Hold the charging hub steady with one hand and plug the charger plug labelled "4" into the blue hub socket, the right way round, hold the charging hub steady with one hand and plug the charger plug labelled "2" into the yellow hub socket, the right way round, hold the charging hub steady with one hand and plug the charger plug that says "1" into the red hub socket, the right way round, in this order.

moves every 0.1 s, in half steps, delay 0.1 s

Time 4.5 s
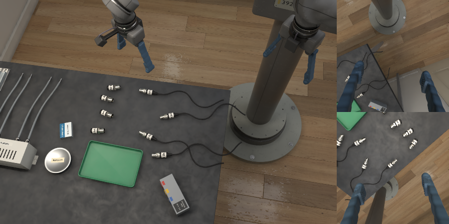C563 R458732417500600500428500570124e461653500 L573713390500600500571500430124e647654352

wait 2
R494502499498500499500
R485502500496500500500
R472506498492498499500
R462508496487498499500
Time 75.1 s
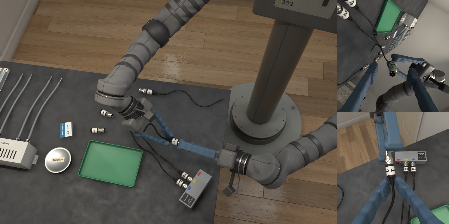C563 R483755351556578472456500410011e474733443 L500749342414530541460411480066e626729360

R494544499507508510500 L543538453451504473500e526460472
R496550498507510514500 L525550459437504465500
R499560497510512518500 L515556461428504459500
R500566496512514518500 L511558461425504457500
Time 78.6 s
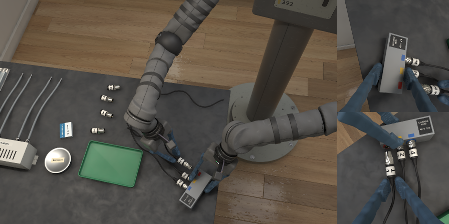C563 R486785346535591478441503419011e485745439 L507786324456584470421479557049e616712358

R517526486 L500500500500500500490
R514522489501500498500
R510514493
hold
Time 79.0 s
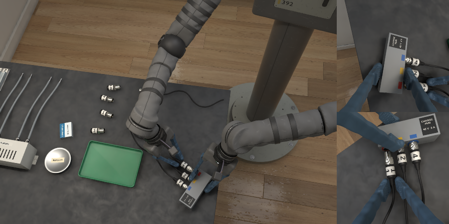C563 R489790344537591479441506419011e487745437 L507786324456585470421479557049e616712358

hold
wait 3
R503500497
R506498496
R509498495
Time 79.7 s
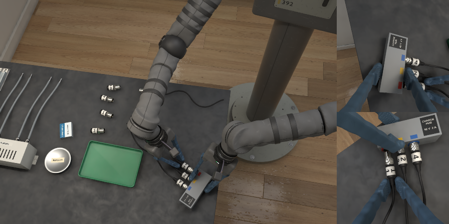C563 R490790344537591479441505419011e488745437 L507786324456585470421479557049e616712358

R506498496
R506500496
R506500496
R506500496
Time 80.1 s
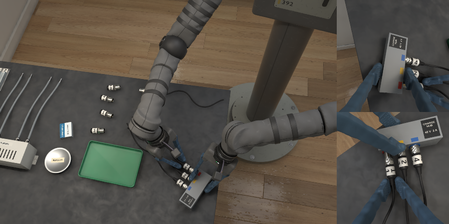C563 R491790343537591479441505419011e488745436 L507786324456584470421479557049e616712358

R506500496
R507500494 L497500501
R507500494
R507500494
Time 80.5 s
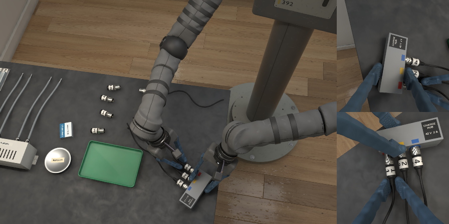C563 R492790343537591479441505420011e489745436 L507786324456584470421479558049e616712358

L496500505
hold
hold
R500500500494500504500 L496500505
R497500503489500506500 L498500504
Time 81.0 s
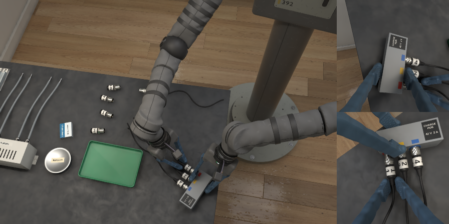C563 R492790342536591478441504419011e489746436 L507786323456584470421480558049e616711358

R496500505490500507500
hold
R501500498
R503502497
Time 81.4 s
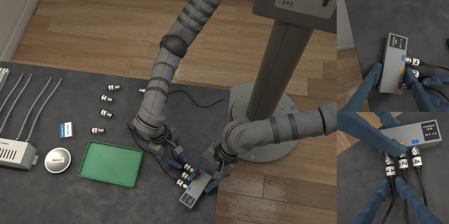C563 R491790343533591475441499419011e488748439 L507786324456584470421479557049e616712358

R507500494 L497500501
R507500494
R507500494 L497500503
hold
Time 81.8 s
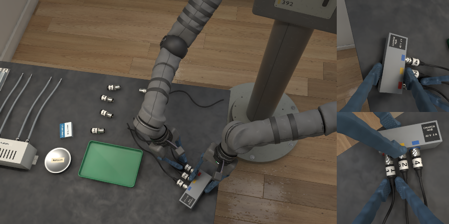C563 R492790342533591475441499419011e489748438 L507786324456584470421479558049e616711358

R505500498
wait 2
R509500495498500499500 L493500506
R512500492496502498500 L492500507
R517502492497502497500 L489500510
R518500490497504497500 L486500511
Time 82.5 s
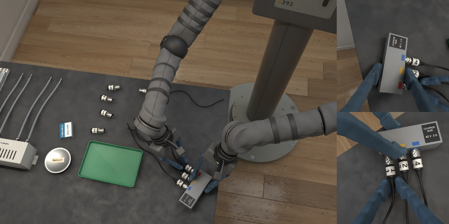C563 R492790342533591474440498420011e489748439 L507786324456585469421480558049e615711358

R520500489497506497500 L484500512
R522500490497508497500 L482500516
R522498490500506500500
R522496490503502503500 L483500519
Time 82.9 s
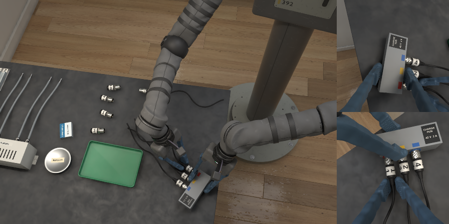C563 R493790342532590472437498422011e489749440 L507786323457585469421481558049e615711359

R518496488503494503500
R515498487500488500500
R516500488496488494500
R518502488493494490500
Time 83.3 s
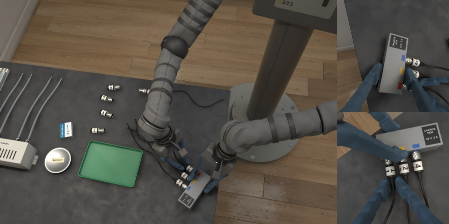C563 R493790341531592475439499420011e489747437 L506786324457585468421481558049e614711359

R519502491494500493500
R519500493497504497500 L486500516
R513498495 L492500512
R507500499500500500500e508504497 L499500506
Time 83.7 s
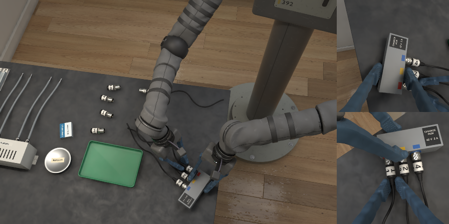C563 R493790341532591473439498421011e489748439 L506786324457585468421481558049e614711359

R502500501500498500500 L504500502
R499500502 L507498499
R499502502500498500500
R500502500 L503500499
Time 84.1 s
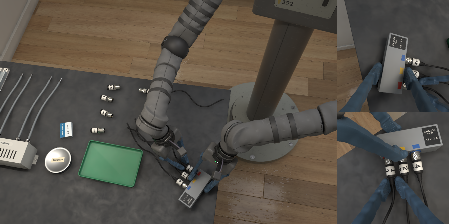C563 R493790341533591474440498420011e490748438 L507786324456585470421480558049e616711358

L500500500
hold
hold
R503500497499502497500 L494500504
